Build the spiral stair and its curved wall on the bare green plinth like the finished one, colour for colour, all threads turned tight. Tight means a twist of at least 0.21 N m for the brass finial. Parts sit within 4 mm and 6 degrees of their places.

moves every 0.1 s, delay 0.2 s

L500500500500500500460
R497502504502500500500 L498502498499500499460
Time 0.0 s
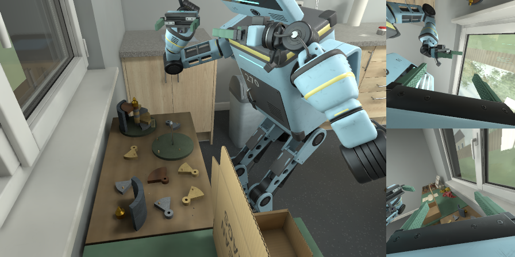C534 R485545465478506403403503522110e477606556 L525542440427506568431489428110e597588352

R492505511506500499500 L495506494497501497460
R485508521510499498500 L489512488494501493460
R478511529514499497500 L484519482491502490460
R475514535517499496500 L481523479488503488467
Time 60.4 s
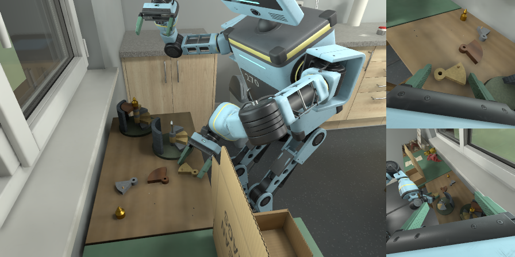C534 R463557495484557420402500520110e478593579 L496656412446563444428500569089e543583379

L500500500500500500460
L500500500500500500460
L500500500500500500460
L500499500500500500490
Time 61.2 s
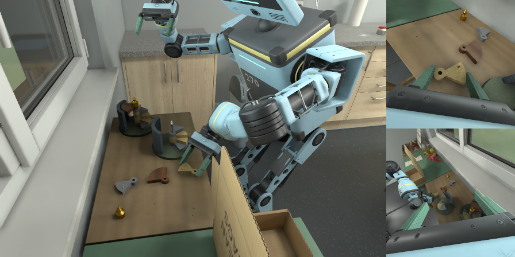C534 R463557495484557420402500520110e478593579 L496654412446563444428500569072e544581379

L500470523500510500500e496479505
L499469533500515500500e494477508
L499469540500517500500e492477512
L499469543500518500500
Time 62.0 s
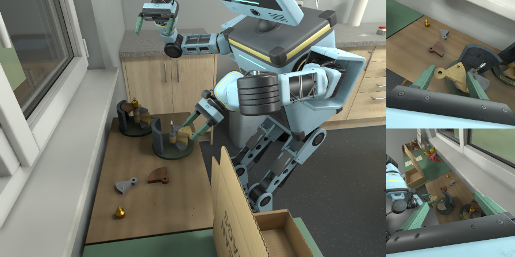C534 R463557495484557420402500520110e478593579 L496626444427563474467500594072e539564386

L500486542500518500500e493487516
L501493538501516500500e494494513
L500497527501511500500e495498509
L501500516500507500500
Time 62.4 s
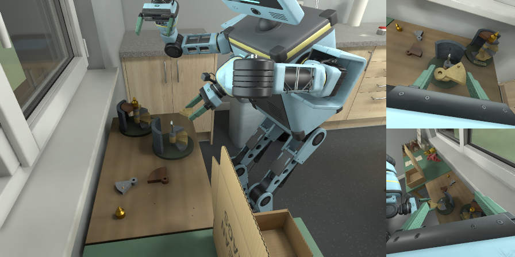C534 R463557496483557419402500520110e478592579 L496621460423563491489500599072e536558393

L500498508500504501500
L501502503
L500500501
hold
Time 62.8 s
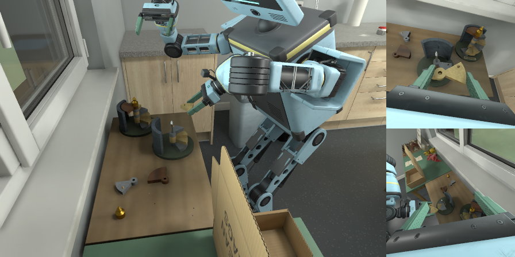C534 R463557495484557420402500520110e478593579 L496621464422563497496501600072e535559394

hold
L495501498
L488501495
L480501491
L474502489e506499489
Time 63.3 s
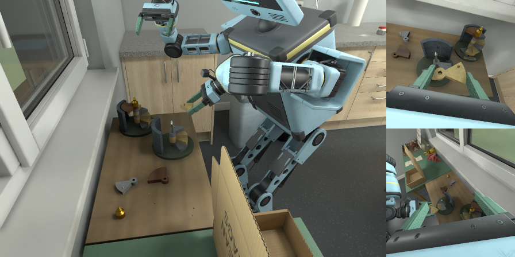C534 R463557495484557420402500520110e478593579 L494621464422563496496501600072e535559393

L471502488e505500493
L472502489e504501493
L478504491
L485505494
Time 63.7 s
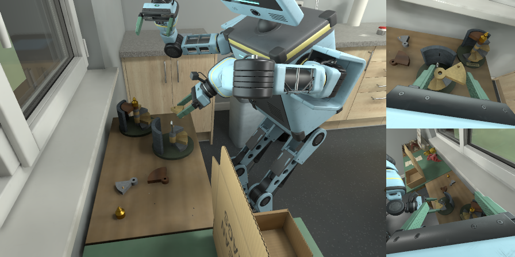C534 R463557495484557420402500520110e478593579 L482622458422563496496501600072e537559390

L493506497
L498509499
L500513500
L500517500
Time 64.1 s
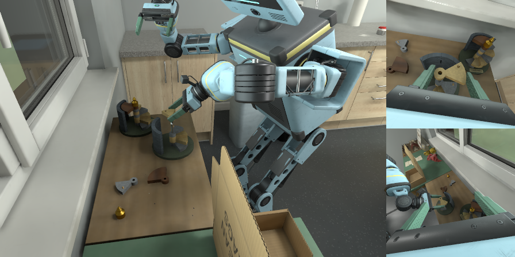C534 R463557495484557420402500520110e478593579 L477624457422563497496500600072e537562389

L500523501e495513504
L501527501e495517504
L501522501e496515503
L500515500e498511501
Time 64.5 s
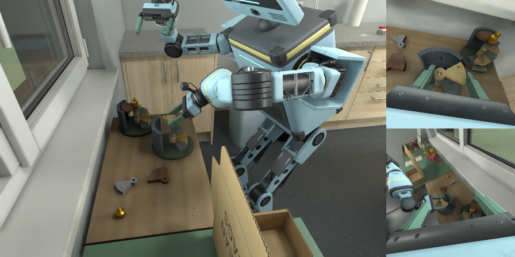C534 R463558495484557420402500520110e478593579 L477633457422563496496501600072e535569390

L500509500e499505500
L500504500
hold
hold
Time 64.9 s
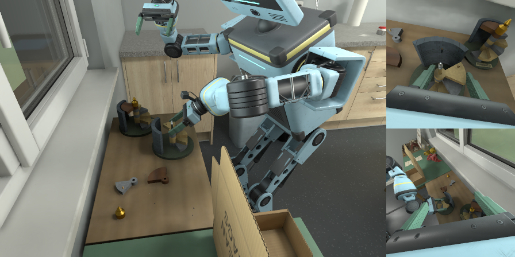C534 R463557495484557420402500520110e478593579 L477639457422562496496501600072e535571391

L500500500500500500500
hold
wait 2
L500500500500500500511
hold
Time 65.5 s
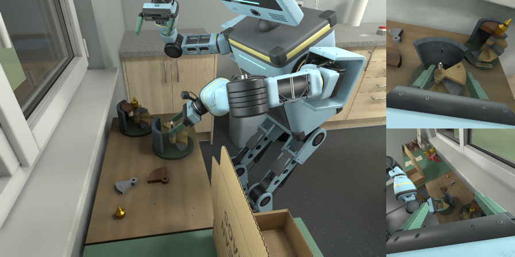C534 R463557495484557420402500520110e478593579 L477639457422562496496501600072e535571391

hold
hold
hold
L501498500
L502494500501500499500
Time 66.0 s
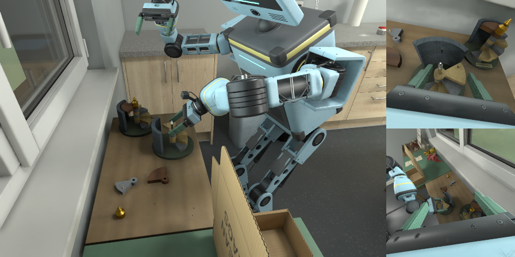C534 R463557495484557420402500520110e478593579 L477639457422562496496501600083e535571391

L501486498501499499500
L500479494500498500500
L495478484500495500500e508481492
L489480472500492500461
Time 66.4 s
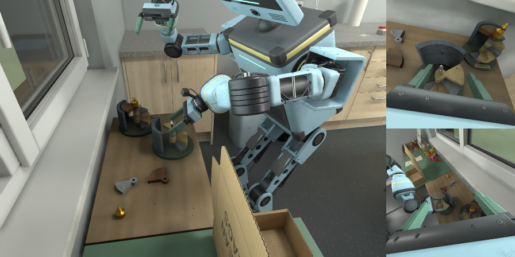C534 R463557495484557420402500520110e478593579 L478633456422563495494500600083e536568389

L483483461500489499500
L479487454500487499500
L477492451500487500500e512496485
L477499451500486500500e509500488
